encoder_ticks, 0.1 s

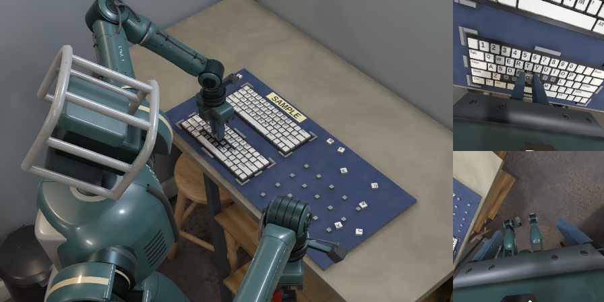R joints 120 41 -95 108 -63 97 -111, 390 -146 289, 0 0 -100, 0 -100 0, 110. L joints 38 120 -75 123 94 -50 46, 203 506 42, 0 0 -100, 65 -76 0, 15. Torso joints 372. Base. Camera 385 -846 1395, -8 68 -72, 100 4 -7
3417,2510,971,3282,1327,3152,781,110,2477,3414,1196,3449,3123,1475,2566,15,372,0,0,2048

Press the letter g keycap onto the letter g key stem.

3417,2510,971,3282,1328,3152,781,110,2475,3411,1195,3448,3120,1477,2567,11,372,0,0,2048
